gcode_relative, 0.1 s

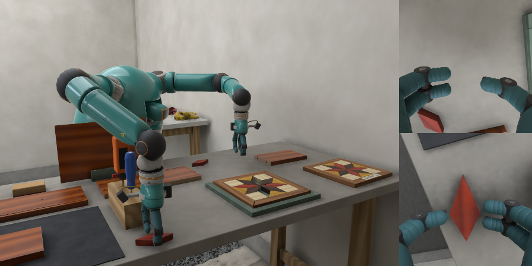R 413 -629 12, 0 -1 -100, -56 83 -1, 43, tips 0 -31 130, 12 29 131, -12 29 131. L 520 -5 62, -1 -1 -100, 39 -92 1, 35, tips 0 27 130, 12 -25 131, -12 -25 131. Base. Camera 733 -1298 432, -28 94 -21, 96 28 -1

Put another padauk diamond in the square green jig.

T1 G91 G1 X0.0 Y0.0 Z0.0 A0.0 B0.0 C0.0 S37.2
T1 M100 (thumb) 0.0 5.6 0.4
T1 M100 (index) 0.0 -5.3 -0.2
T1 M100 (middle) 0.0 -5.3 -0.1
T2 G91 G1 X0.0 Y0.0 Z0.0 A0.0 B0.0 C0.0 S35.4
